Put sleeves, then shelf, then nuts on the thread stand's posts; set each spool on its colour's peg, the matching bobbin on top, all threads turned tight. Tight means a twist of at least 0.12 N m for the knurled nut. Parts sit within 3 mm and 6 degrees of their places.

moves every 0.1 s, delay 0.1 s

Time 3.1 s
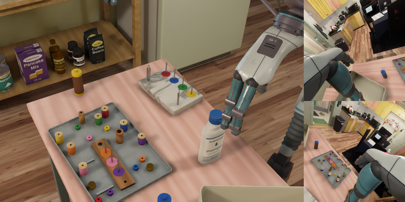C543 R484639523501600500439501421119t521486652i530630654m506630655e536665611 L551637398501600500561500579119t522514652i530370654m506370654e659635372

hold
B501502497
B505507491
B509513483
B513519475
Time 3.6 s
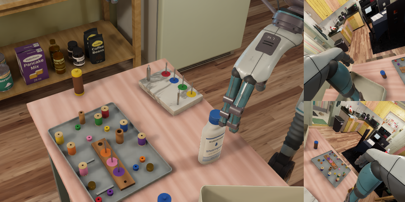C543 R485638525501600500438500422119t521486652i530630654m506630655e538665611 L550636399500600499563500578119t522514652i530370654m506370654e658635371

R501498497 B516524469
B520528463
B522531458
B524534454
B525535452
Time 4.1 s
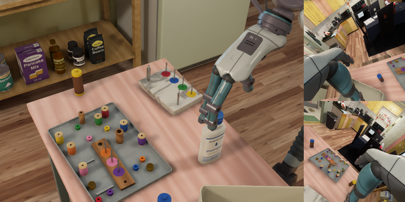C543 R492638533500600500428500430119t521486652i530630654m506630655e554665612 L541636400500600500572500569119t522514652i530370654m506370654e645635360

B526536451
B526536452
B525534454
L500499500 B523532457
B520529461
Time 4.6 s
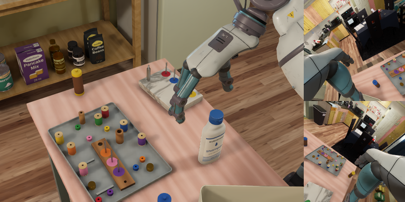C543 R504638543500600500417500445119t521486652i530630654m506630655e582665609 L527636403500600500584500554119t522514652i530370654m506370654e619635343

B517525467
B514519474
B510514481
B506509488
hold
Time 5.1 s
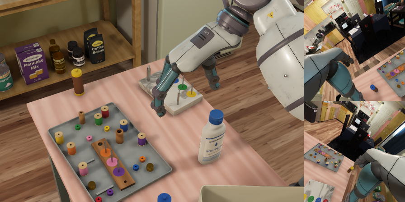C543 R510638547500600500412500452119t521486652i530630654m506630655e592665606 L520636405500600500588500547119t522514652i530370654m506370654e608634338

hold
hold
hold
hold
hold
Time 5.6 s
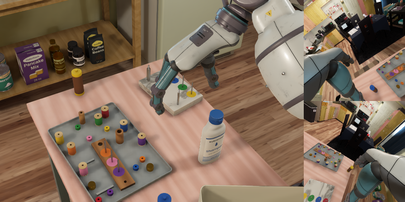C543 R510638548500600500412500452119t521486652i530630654m506630655e593665606 L520636406500600499588500547119t522514652i530370654m506370654e607634338

hold
Ri498500500m500488500
Ri495500500m500458491
Ri493500499m501433464
Ri494500499m503442446
